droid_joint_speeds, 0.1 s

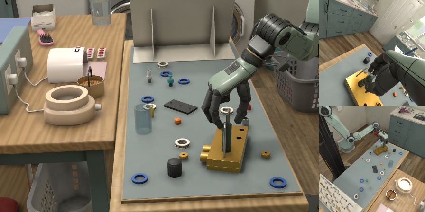R joints -38 18 99 -25 -89 36, 587 300 146, 0 -2 -100, 100 -9 0, 36, tips 19 28 148, 31 82 150, 8 83 150, -13 49 74. Torso joints 793. Base. Camera 1124 1448 808, -26 -86 -44, -95 31 -3

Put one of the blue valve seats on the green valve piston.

[0.00, 0.15, 0.22, -0.01, -0.34, -0.16, 0.70, 0.000, 0.000, 0.000, 0.000, 0.000, 0.000, 0.000, 0.000, 0.000, 0.000, 0.000, 0.011, 0.000, 0.000, 0.000, 0.00]
